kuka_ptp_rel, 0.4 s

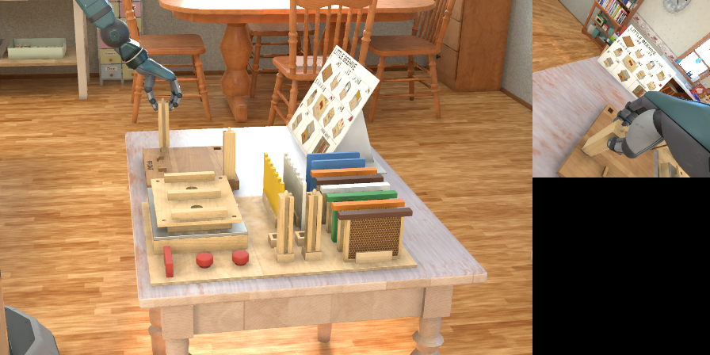R joints 103 47 100 -6 -1, -66 -605 160, -2 -3 -100, -21 -98 3, 23, tips 15 29 124, 24 66 125, 6 67 125. Torso joints 716. Base. Camera -2147 -24 804, 85 -37 -37, -39 -92 2

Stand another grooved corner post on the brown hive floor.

PTP_REL {A1 0.06, A2 1.36, A3 -0.28, A4 -1.08, A5 -0.05}
GRIP(8.0)
